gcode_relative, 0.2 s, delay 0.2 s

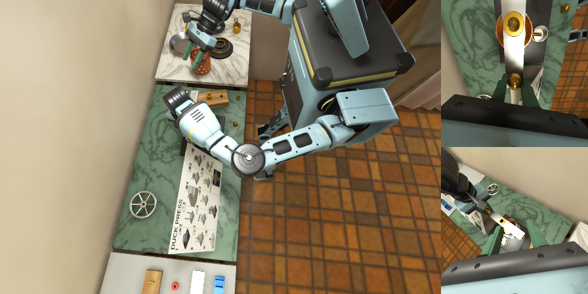R 498 -88 1202, 54 40 -74, 59 -81 -1, 50. L 542 118 1036, 0 0 -100, -91 42 0, 28. Base. Camera 427 522 1801, -3 -37 -93, -100 8 0

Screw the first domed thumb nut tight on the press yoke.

T2 G91 G1 X0.1 Y1.0 Z0.0 A-0.1 B0.4 C-24.3 S24.7
